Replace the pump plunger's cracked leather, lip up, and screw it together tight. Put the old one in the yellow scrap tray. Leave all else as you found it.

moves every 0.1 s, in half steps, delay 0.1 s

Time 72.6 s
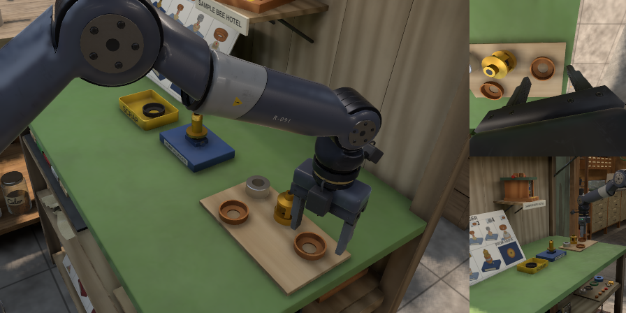C536 R542634379500600500579500438075e469541356

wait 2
R493506509
R488516515500500500493
R490528512
R495534504
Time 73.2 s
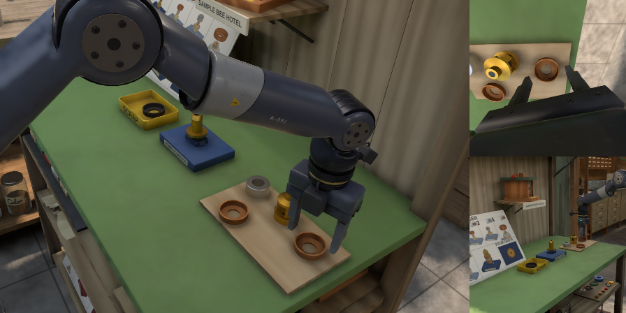C536 R541638382500600500579500438068e469542357

R498530501
R497520499
hold
R499500498
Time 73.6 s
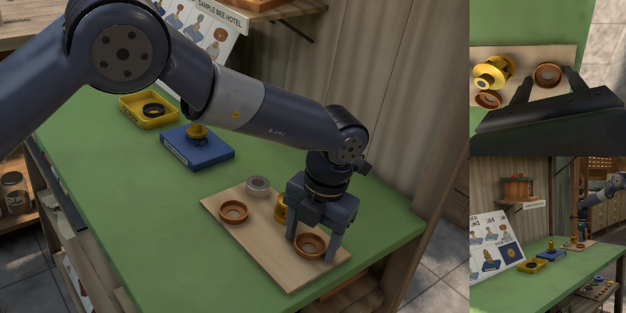C536 R541643382500600500579500438068e470544358

R499498498500500500460
R497498499500500500460
R497498499500500500460
R498498501500500500460
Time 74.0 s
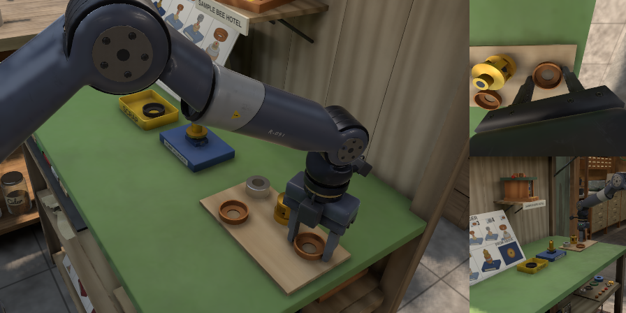C536 R541643382500600500579500438056e470544358

R500498500500500500490
R499498498500500500490
R497498499499500498490
R497498499
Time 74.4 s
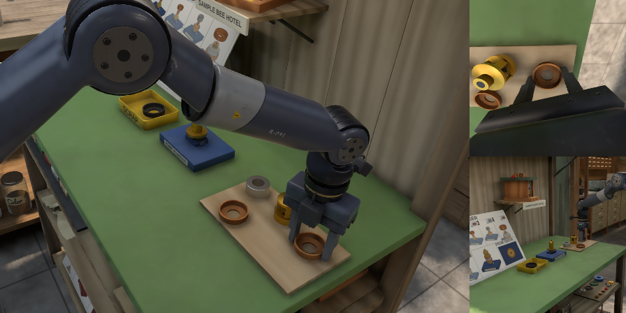C536 R541643382500600500579500438056e471544358

hold
hold
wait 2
R498472501
R498442501
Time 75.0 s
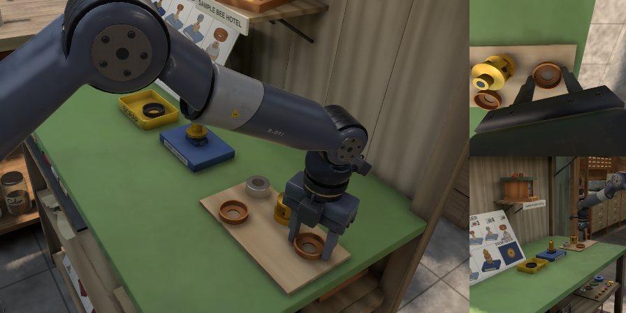C536 R541642382500600500579500438056e470543358

R498416501
R493408505
R479424524
R462452550
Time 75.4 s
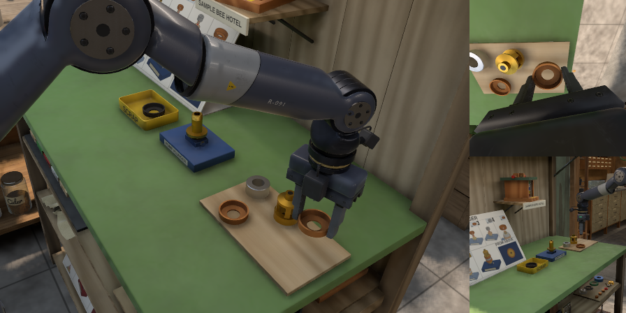C536 R540625383501600500579499438056e464535357

R447474572
R437484584
R432490590
R432490590
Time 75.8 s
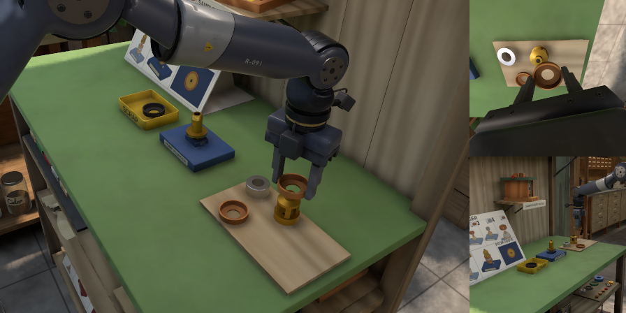C536 R530620397501600499579499438056e458531363

R432490590
R432490590
R432490590
R434490589
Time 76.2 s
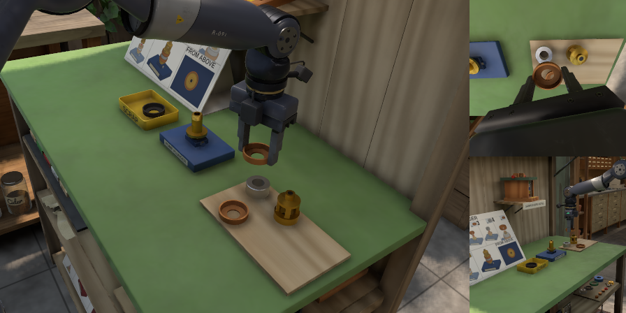C536 R515618417501600499579499438056e451529371

R434490589
R432492590
R432490590
R434490589
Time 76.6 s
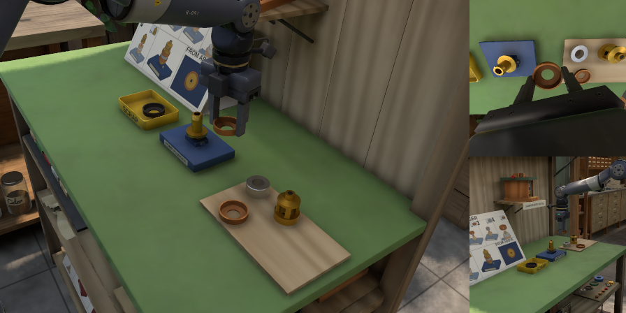C536 R499616439501600499579499438056e443531383

R443498578
R452508562
R469518539503500501500
R486524515
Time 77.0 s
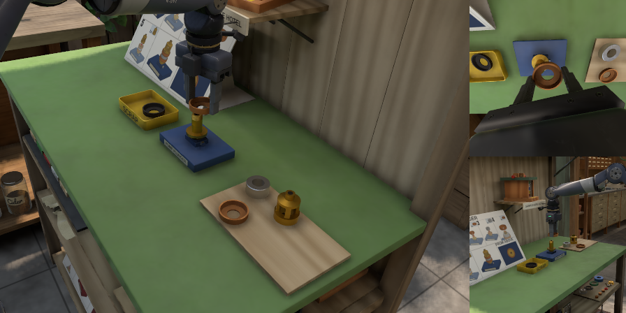C536 R488616454501600499579499438056e439534390

R497516503
hold
R499500498
hold
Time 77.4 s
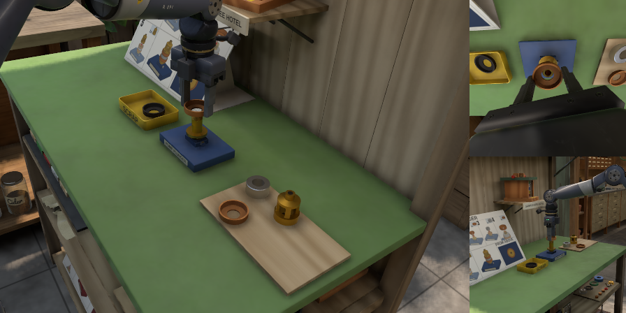C536 R486620457500600500579500438056e439536391

hold
hold
R501498497
R502498495
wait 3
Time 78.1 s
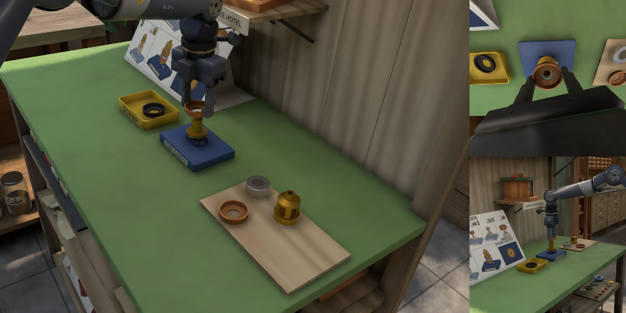C536 R487620456500600500579500438056e439536391

R500502500
R500504500
R499510498
R499514498
R499510498
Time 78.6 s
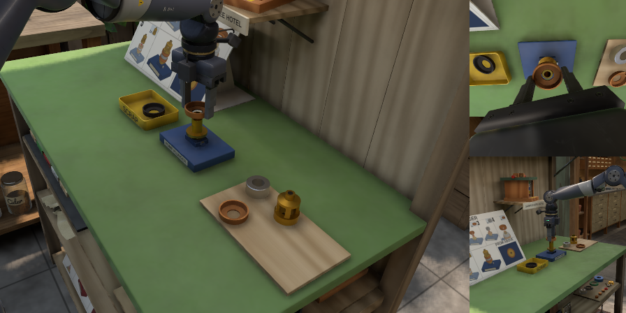C536 R487622457500600500579500438056e440537392

hold
hold
R499514498
R499528498
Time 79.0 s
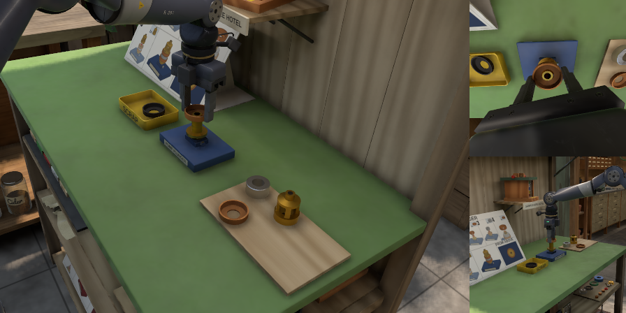C536 R487624457500600500579500438056e440537392

R499536498
R499534496
R499526496
R499516498500500500514
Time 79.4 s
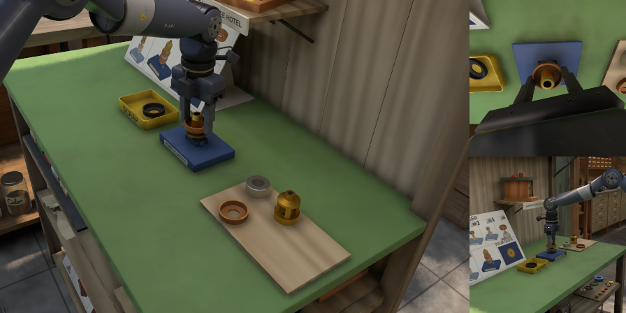C536 R487631457500600500579500438056e441539393

R499508498
hold
hold
hold
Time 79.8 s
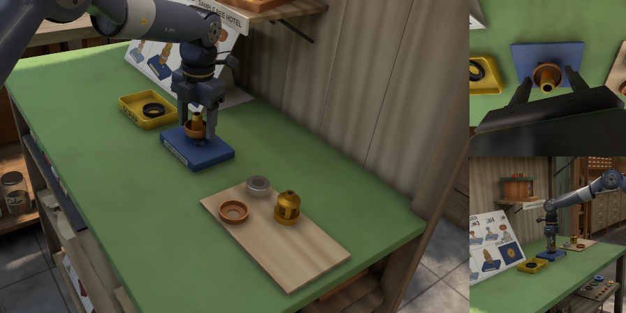C536 R487633457500600500579500438070e441540394

hold
R499470498
R501442497
R506426492
R513430483
R531458461
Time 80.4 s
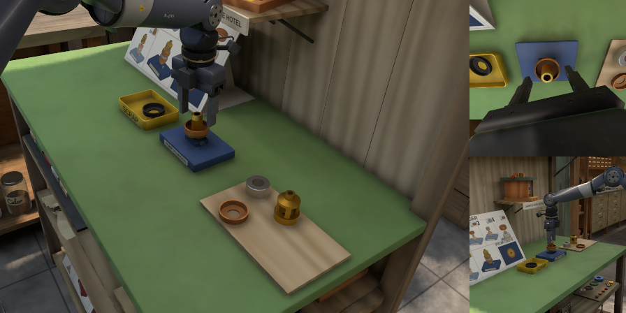C536 R487621456500600500579500438070e440535390

R551492439
R566514423
R570520416
R573522412
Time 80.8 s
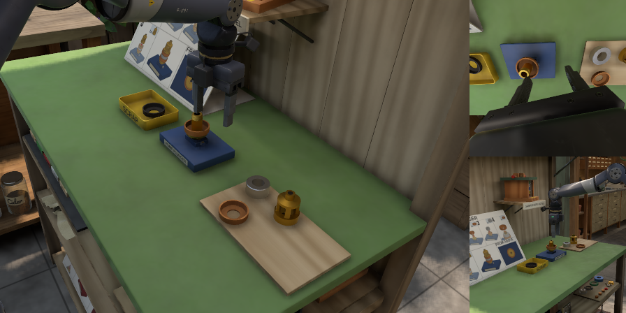C536 R499620442500600500579500438070e446533383

R573524412
R570528418
R562530425
R543534447
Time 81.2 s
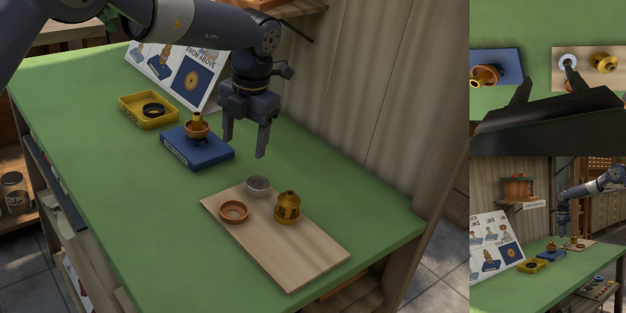C536 R515626424500600500579500438070e454535376

R522538471
R507524489
R501506497
hold
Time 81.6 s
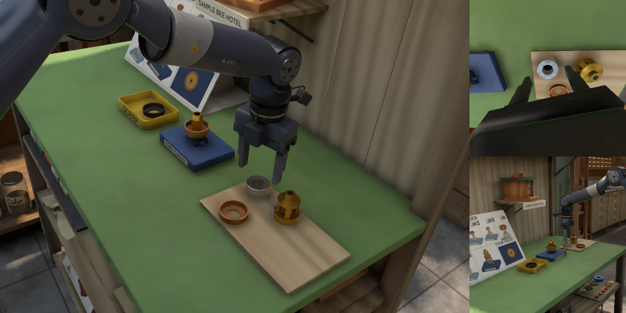C536 R520632419500600500579500438070e457538375

hold
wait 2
R496498499
hold
hold
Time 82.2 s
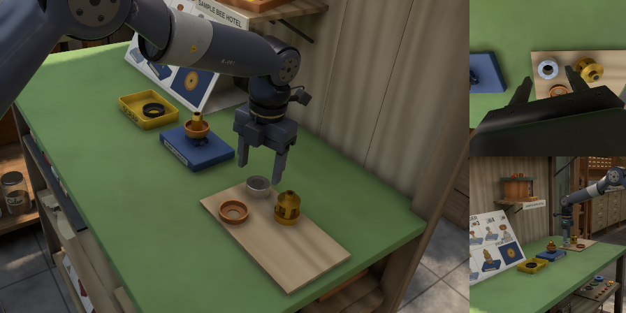C536 R519632419500600500579500438070e457538375

hold
R500520500500500500491
R500538500
R499538498
R499526498
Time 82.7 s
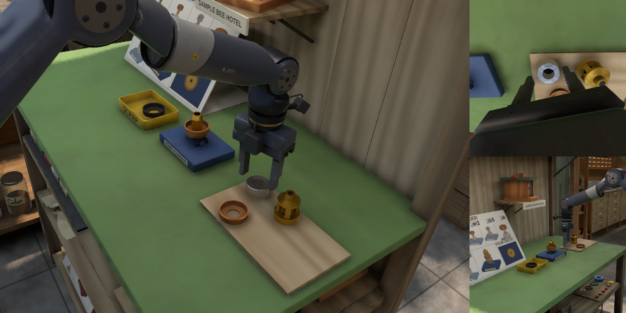C536 R519638419500600500579500438061e458540376

R499514498
hold
hold
R499498498502500499460
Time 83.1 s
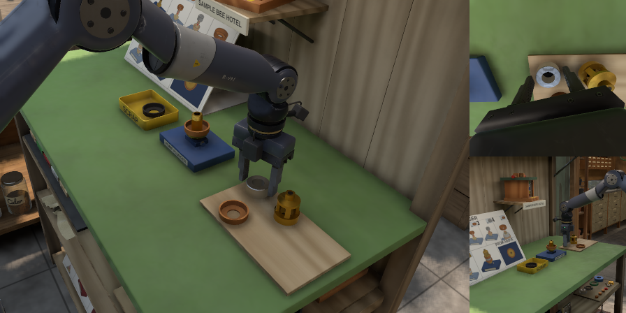C536 R520640419500600500579500438061e459541377

R499498498500500500460
R499498498500500500460
R499498498500500500460
R497498499500500500490
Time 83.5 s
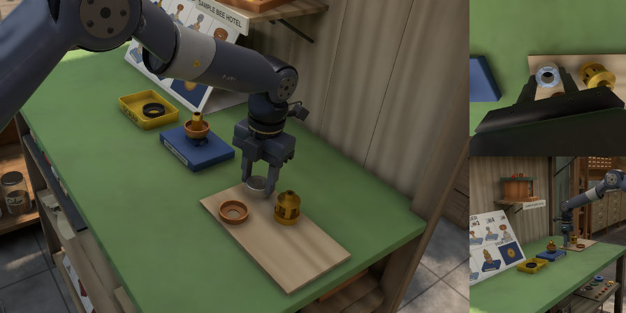C536 R520640419500600500579500438047e459541377

R497498499500500500490
R497498499500500500490
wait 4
R495478504
R487456511
R471444532
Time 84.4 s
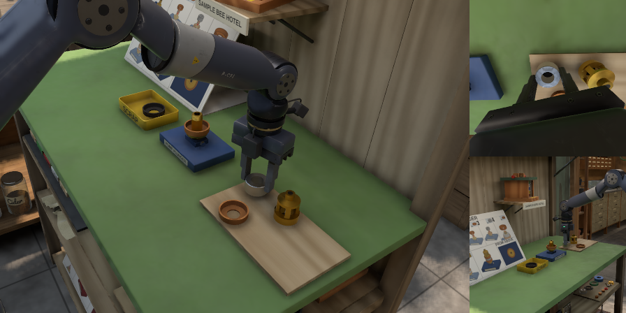C536 R518636421500600500579500438047e457539376

R454446550
R444450564
R439454568
R436456570
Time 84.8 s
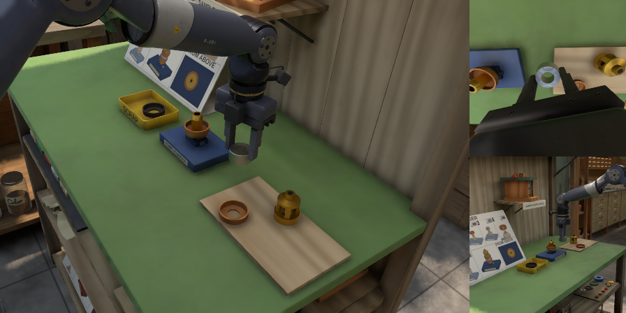C536 R507625434500600500579500438047e449535381

R436454570
R438454569
R439458568
R446468562
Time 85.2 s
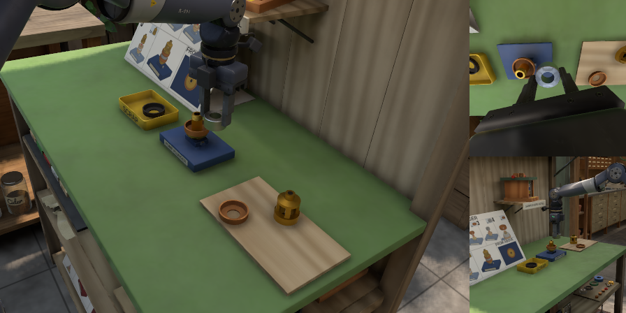C536 R493616449500600500579500438047e442533387

R454482550
R470502530
R488518513
R497514503
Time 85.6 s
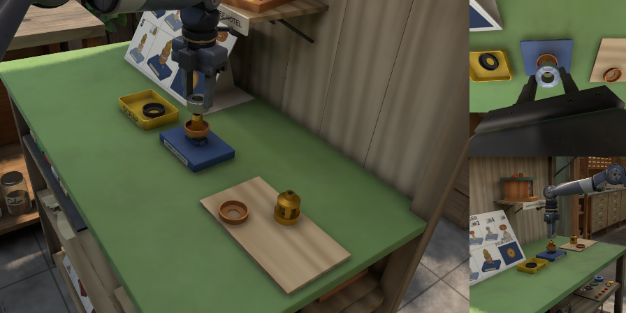C536 R487616457500600500579500438047e439535391

hold
hold
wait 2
R501498496
hold
